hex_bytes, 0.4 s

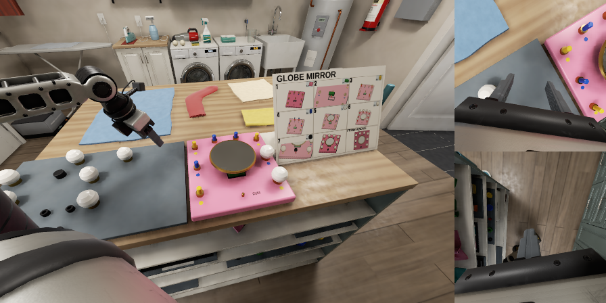R 462 338 -67, 15 98 10, 53 0 -85, 0. L -243 340 427, 18 94 29, 85 0 -53, 65. Base. Head 28 43. Camera 1350, 0 68 73, 100 0 0

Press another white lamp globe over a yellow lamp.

800800800800800800FFF5E644477583880B74C68F800800800800800
